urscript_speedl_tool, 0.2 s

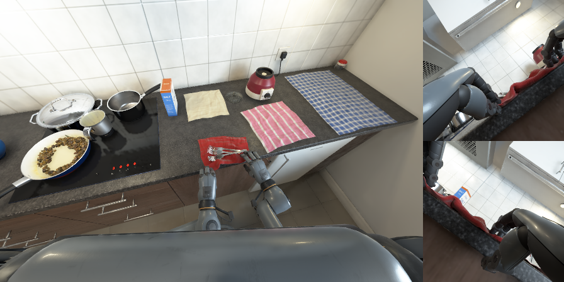R 163 631 322, -34 57 75, -23 -82 53, 47, tips 17 15 123, 26 79 125, 6 80 125, -15 77 121. L -8 604 257, -5 57 82, 3 82 -57, 0, tips 16 -37 125, 24 -51 125, 6 -50 126, -13 -47 121. Base. Head -2 55. Camera 1520, 0 82 57, 100 0 0

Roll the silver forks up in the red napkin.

speedl(in_tool([-0.001, 0.004, -0.016, 0.00, 0.00, 0.00]), a=5) # right
rq_move(141) # right
set_thumb([0.000, -0.010, 0.000]) # right
set_index([0.000, 0.008, 0.000]) # right
set_middle([0.000, 0.001, 0.000]) # right
set_ring([-0.004, -0.003, 0.000]) # right
speedl(in_tool([0.000, 0.000, 0.000, 0.00, 0.00, 0.00]), a=5) # left
rq_move(255) # left
set_thumb([0.000, 0.000, 0.000]) # left
set_index([0.000, 0.000, 0.000]) # left
set_middle([0.000, 0.000, 0.000]) # left
set_ring([0.000, 0.000, 0.000]) # left
set_base([0.000, 0.000, 0.00])
set_head([0.00, 0.00])
